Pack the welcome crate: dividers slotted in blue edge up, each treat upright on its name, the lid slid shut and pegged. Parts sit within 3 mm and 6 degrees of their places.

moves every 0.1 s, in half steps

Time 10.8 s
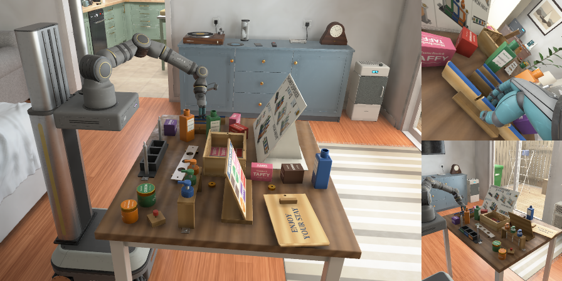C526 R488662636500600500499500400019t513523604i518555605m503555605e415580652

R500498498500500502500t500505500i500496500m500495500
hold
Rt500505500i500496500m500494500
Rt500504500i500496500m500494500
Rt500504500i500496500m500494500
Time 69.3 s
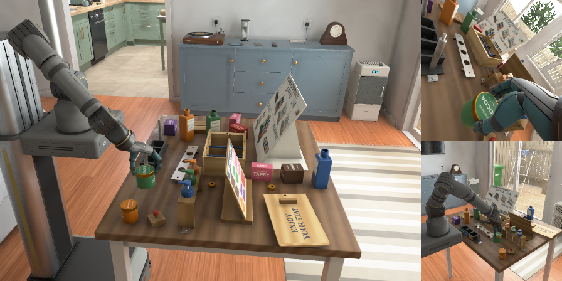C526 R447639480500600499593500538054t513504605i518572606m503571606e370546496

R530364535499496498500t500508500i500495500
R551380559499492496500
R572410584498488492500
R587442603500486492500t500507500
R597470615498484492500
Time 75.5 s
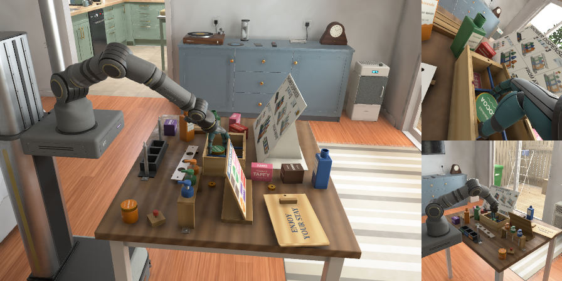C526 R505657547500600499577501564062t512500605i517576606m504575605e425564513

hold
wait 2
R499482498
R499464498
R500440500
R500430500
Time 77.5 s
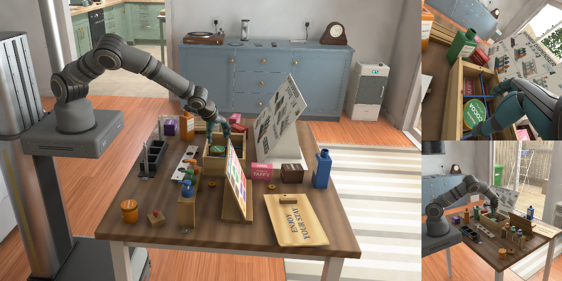C526 R505647547500600500577500564067t513500605i517579606m504579605e421558514

R499544498
R500540500
R499536498
R499534498
R499522498
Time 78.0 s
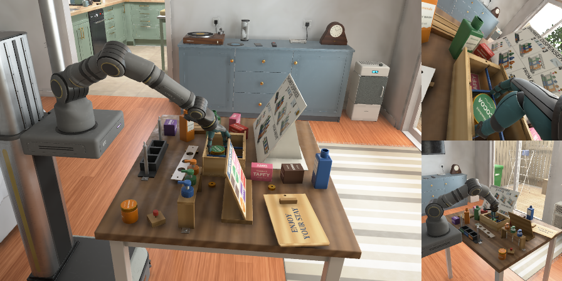C526 R505655546500600500577500564068t513499605i517579606m504579605e424563512

hold
hold
R500500500
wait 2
Rt500504500i500497500m500495500
hold
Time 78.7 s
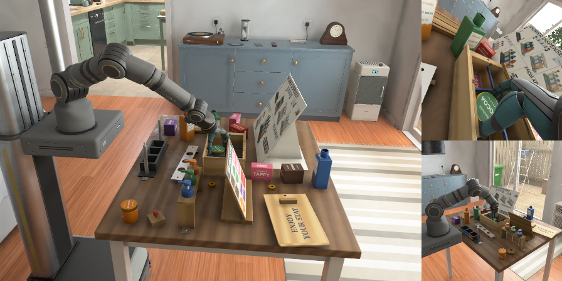C526 R505657546500600500577500564066t513500605i517579606m504578605e424564512

Rt500504500i500497500m500495500
Rt500504500i500497500m500495500
Rt500504500i500497500m500495500
Rt500504500i500497500m500495500
Rt500499500i500497500m499500500
Ri500497500
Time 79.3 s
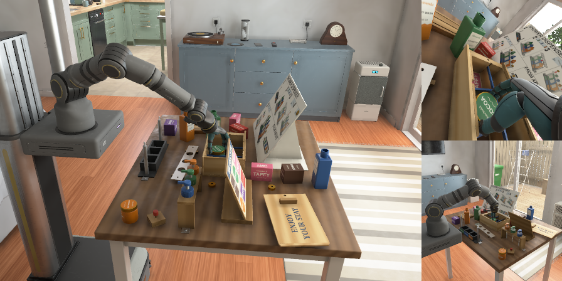C526 R505657546500600500577500564056t513504605i517573606m504572605e424564512

Ri500501500
Rt500506500i500499500m500498500
Rt500510500i500496500m501496500
Rt500512500i500494500
R500498500t500509500
R501498502m500496499
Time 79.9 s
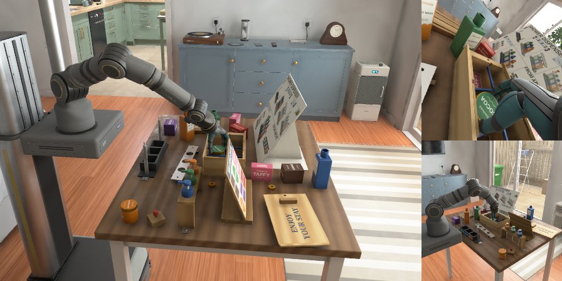C526 R505657546500600500577500564054t513506605i518573606m504572606e424564512

R503498503t501507500i500495500
R503498503i500496500
R503498503
Rt500506500m500497500
hold
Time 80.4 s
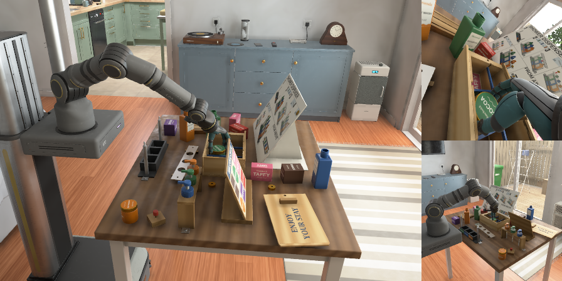C526 R505657547500600500577500564055t513505605i518573606m503572605e425564513

R500500500i500497500
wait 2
Rt499496500i500504500m500504500
hold
Rt498495500i500504500
Rt499497500m500502500
Rt499500500i500501500m500501500
Rm500499500
Ri500502499m500499500
Rt500501500
Ri500501500
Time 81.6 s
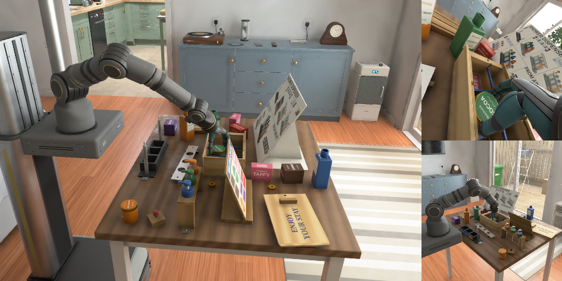C526 R505657547500600500577500563062t512501605i518577606m503575605e425564513

hold
Ri501499501
hold
Ri501499500
Ri501500500
R500490500i500502499
R500474500i500502499
R500452500i499501499
R499432498i499500500
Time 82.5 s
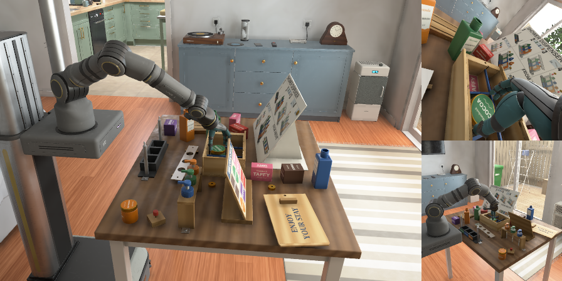C526 R505652547500600500577500563062t512502605i518577605m503575605e424563513

R499430498
R499438498501500502500
R500456500
hold
hold
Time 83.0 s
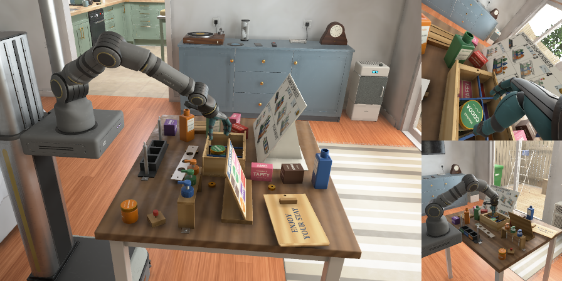C526 R505642547500600500577500563062t512502605i517577605m503575605e420556515

hold
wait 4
R495472503501498498500t501494500i500506500m500508500
R487444512501494496500t501489499i500511500m500514500
R465420538503486489500t501490499i500510499
R443418565505476480500
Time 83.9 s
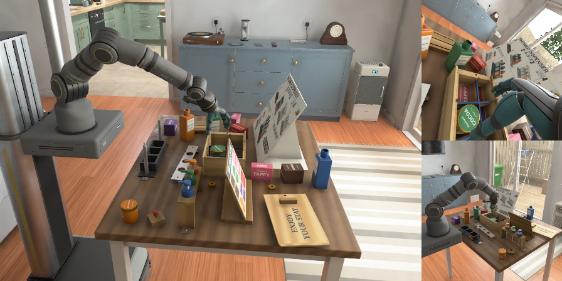C526 R503635549502600500575498566081t512492604i517587605m503587606e417552515

R419438592509468473500
R403462609508460469500
R395482619506458469500t500499500
R392492624502456475500
R393496628498456484500
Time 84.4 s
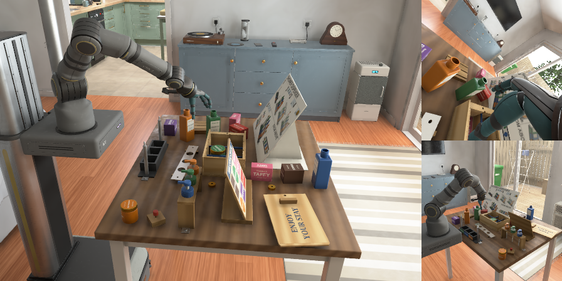C526 R486627571521598507554482582081t513490603i517588604m503589605e406546510

R393498628494454493500
R395500627489456505500
R400502624487456514500
R408506615485460521500
R416516605486464524500
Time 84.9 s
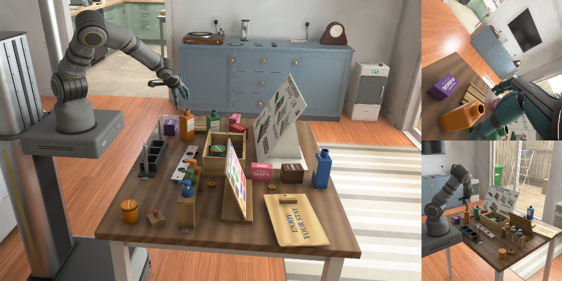C526 R465627597516598506526489596081t513490603i517588604m503589605e408542520

R427538592488468524500
R436560579489472522500
R452586560492478517500
R466602542495484512500
R479600524
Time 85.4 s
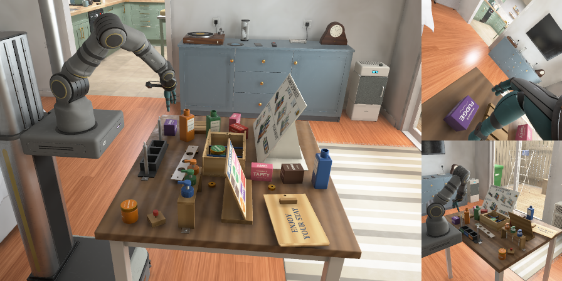C526 R452640613501600501509499600081t513490603i517588604m503589605e419547533

R490584511499496504500
R497554503
hold
hold
R499500498
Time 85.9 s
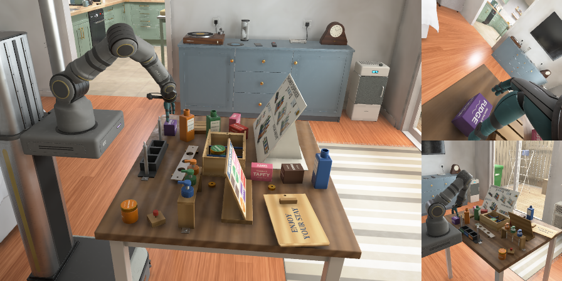C526 R451651615500600500507500600081t513490603i517588604m503589605e425553535

hold
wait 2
R502512499t500506501i500492501m500495500
R502528499
R502540499i500493500
R501542498i500495500m500495500
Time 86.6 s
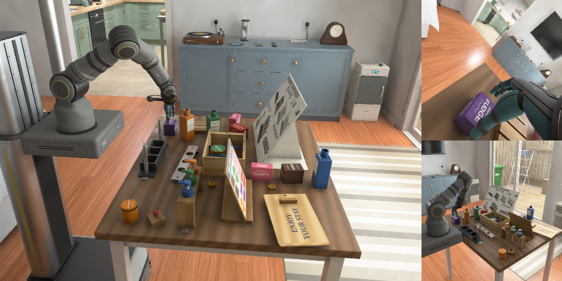C526 R451655615500600500507500600075t513495604i517580605m503584605e427555536

R499530498t500502500i500495500m500495500
Rt500502500i500495500m500495500
Rt500502499i501500500m500495500
Rt500502499i500501500m500495500
Rt500504500m500495500
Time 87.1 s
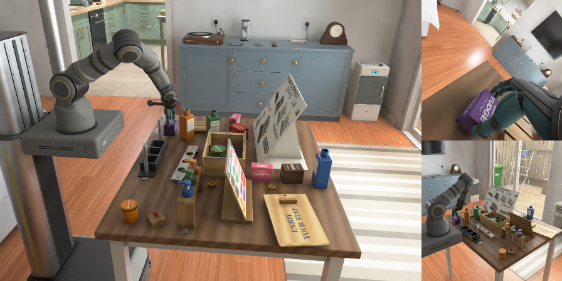C526 R451659615500600500507500600065t513499604i518577605m503577605e428558536

Rt500505500m500495500
Rt500501500i500499500m500500499
Rt500505501i500496501m500499500
Rt500510501i500494501m500497500
Rt500512501i500493500m500496500
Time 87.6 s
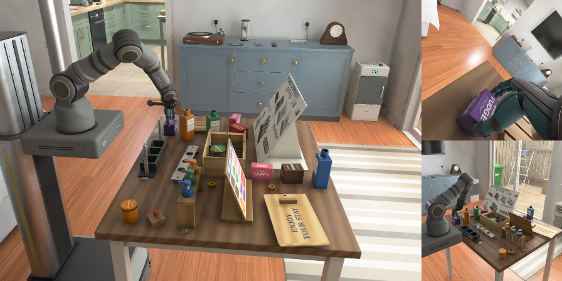C526 R451659615500600500507500600061t513502605i517575606m503575605e428558536

Rm500495500
hold
hold
R499472498t500509500i500495500m500496499
R499442498t500508500
R500404500t500507500i500496500m500497500
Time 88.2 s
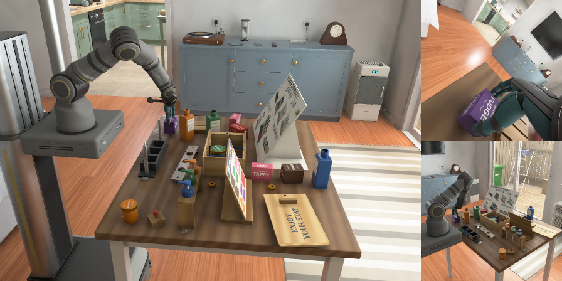C526 R451654615500600500507500600060t513502605i518574605m503575605e427556536

R499380498
R499362498t500507500i500497500m500498500
R499354498
R499350498500500500500t500506500
R499348498e418442497
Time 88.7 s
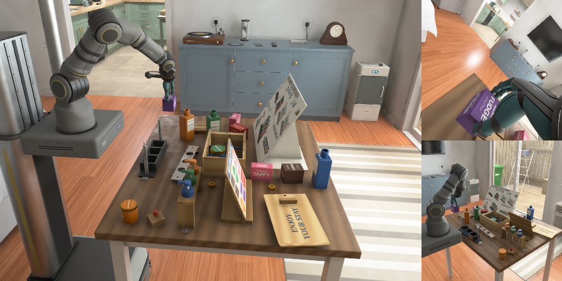C526 R451626615500600500507500600061t513502604i518575605m503575605e413542533

R499348498
R501348498500500500500
R510348491501504498500
R524350481501510496500
R548368462502522491500
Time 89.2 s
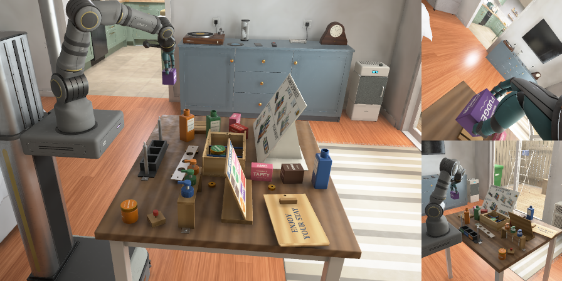C526 R453595613502600500510499599061t513501604i518575605m503575605e398533534

R574390443503532489500
R600426426506544484500
R618456413507550481500
R625480401509558481500
R625492392509560481500
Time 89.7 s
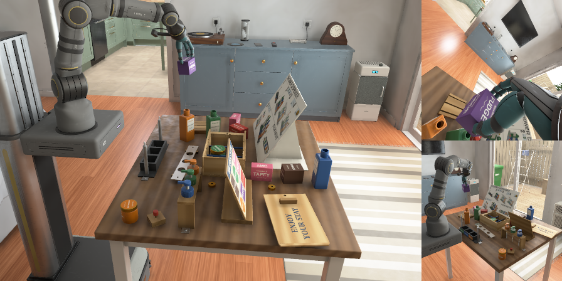C526 R474582597514599502541492591061t513501604i518575605m503575605e391531534

R620498381512564482500
R612500375512566484500
R601500366513570486500
R591500360514570490500
R582500356514572492500
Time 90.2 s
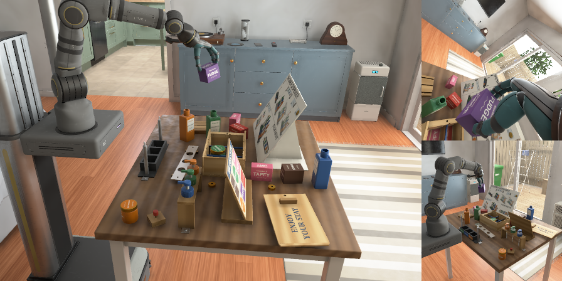C526 R496582571524597502577480561061t513501604i518575605m503575605e391531533

R573500352515572494500
R561500349514572496500
R551500348514570498500
R541500350513570501500
R534500356513566501500
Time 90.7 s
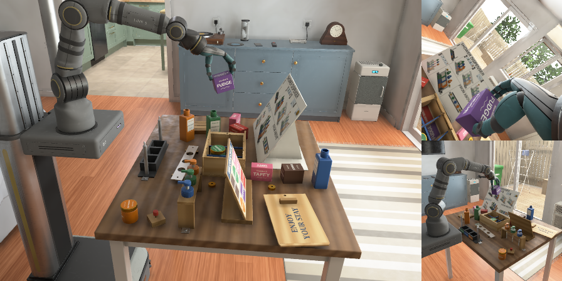C526 R507582541525597500596475515061t513501604i518575605m503575605e393531532

R525500377509556502500
R518500404506542500500
R509500442502526501500
hold
hold
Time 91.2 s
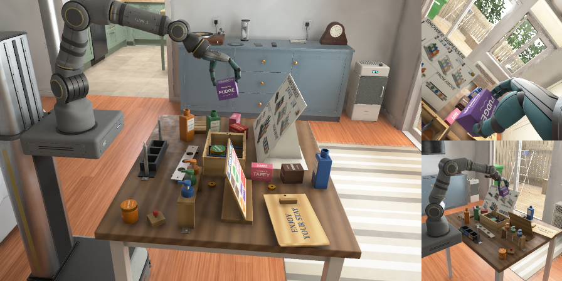C526 R510582525524597497597476491061t513501604i518575605m503575605e395532532

hold
hold
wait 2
B499504500
B498511500
B496520500
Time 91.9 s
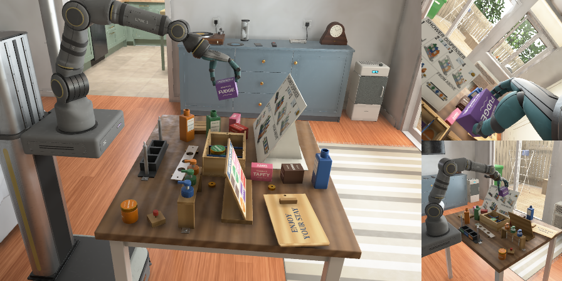C526 R509582527524597497597476491061t513501604i518575605m503575605e395532534

B494528501
B492535501
B491542501
B489549500
B488556500
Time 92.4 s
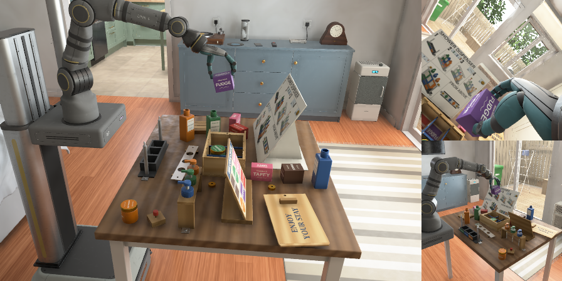C526 R507583549524597497597476491061t513501604i518575605m503575605e393532553

B487561501
B486565501
R500498500 B485568501
B485571501
B485573501
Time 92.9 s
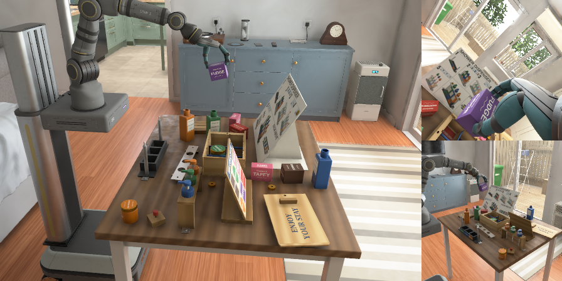C526 R503582584524597497597476491061t513501604i518575605m503575605e389532587

B484575501
B484574501
B484573501
B485571501
B485568501
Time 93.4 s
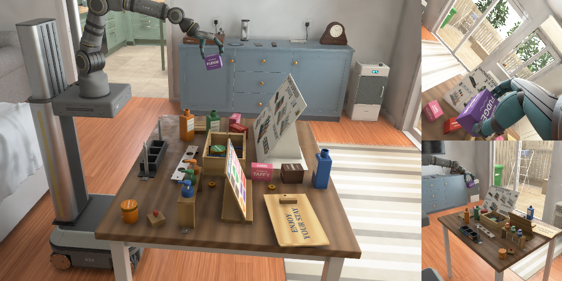C526 R498582623524597497597476491061t513501604i518575605m503575605e384532625

B486564501
B487559500
B489554500
B490547500
B491541501
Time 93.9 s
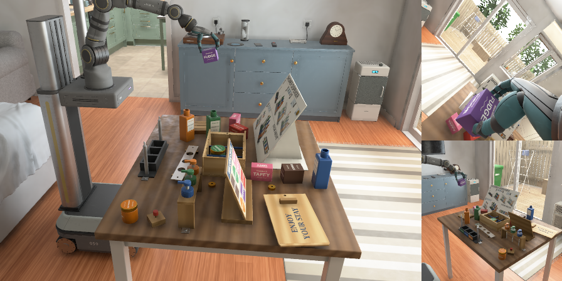C526 R495582652524597497597476492061t513501604i518575605m503575605e381532655

B493533501
B495526500
B496517500
B498509500
B500504499
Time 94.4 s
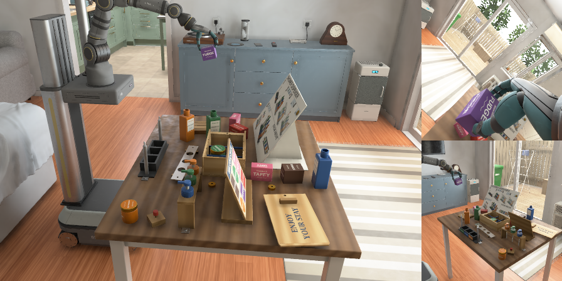C526 R493582662524597497597476492061t513501604i518575605m503575605e379532667

B502504496
B504508492
B506513488
B508518484
B510522480
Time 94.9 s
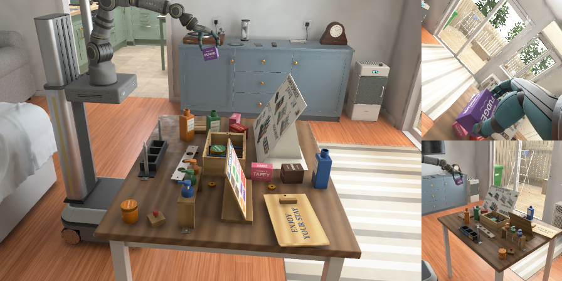C526 R496582662524597496596476488061t513501604i518575605m503575605e381532671

B512525476
B514529472
B516533469
B518538465
B519541461
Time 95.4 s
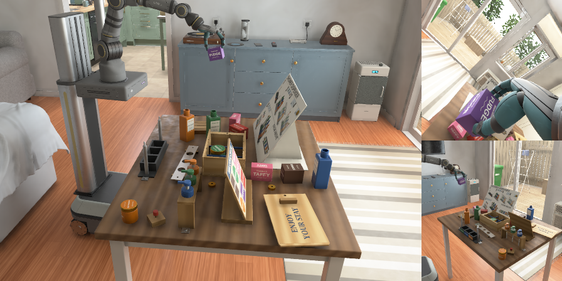C526 R503582660524597494594476478061t513501604i518575605m503575605e389532681

B521544458
B523547455
B525551452
B527554448
B529557446
